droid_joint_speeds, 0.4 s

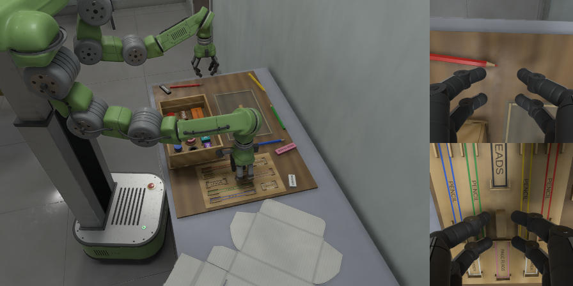R joints 1 17 49 38 132 131 26, 602 -209 49, -1 0 -100, -26 97 0, 23, tips 18 -20 146, 18 20 147, -18 20 147, -18 -20 146. L joints 20 -23 85 50 121 147 -64, 455 333 91, 0 0 -100, 96 27 0, 36, tips 19 26 146, 18 -26 146, -18 -26 146, -18 26 146. Torso joints 675. Base. Camera 527 -892 964, -2 67 -74, 100 2 0

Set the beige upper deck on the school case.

[0.00, -0.01, -0.10, 0.05, 0.09, -0.12, 0.07, 0.82, 0.000, 0.000, 0.000, 0.000, 0.000, 0.000, 0.000, 0.000, 0.000, 0.000, 0.000, 0.000, 0.00, 0.00, 0.00, 0.00, 0.00, 0.00, 0.00, 0.71, 0.000, 0.000, 0.000, 0.000, 0.000, 0.000, 0.000, 0.000, 0.000, 0.000, 0.000, 0.000, 0.000, 0.000, 0.000, 0.000]
